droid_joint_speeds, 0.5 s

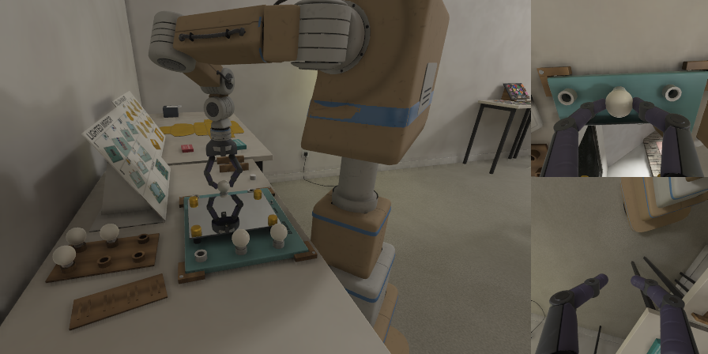R joints 124 70 -126 142 -79 3 88, 240 -380 172, 0 0 -100, 33 95 0, 31, tips 0 -24 146, 0 24 147. L joints 91 15 -115 96 -65 -2 -140, 367 156 64, 0 0 -100, -64 -77 0, 30, tips 0 23 145, 0 -23 146. Torso joints 548. Base. Camera -188 734 425, 52 -76 -39, -82 -57 1

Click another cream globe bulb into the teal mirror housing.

[0.00, -0.01, 0.00, -0.02, 0.00, 0.01, 0.00, 0.75, 0.000, 0.000, 0.000, 0.000, 0.000, 0.000, -0.01, 0.00, 0.00, -0.02, 0.01, 0.00, -0.02, 0.88, 0.000, 0.000, 0.000, 0.000, 0.000, 0.000, -0.001, 0.000, 0.000, 0.000]
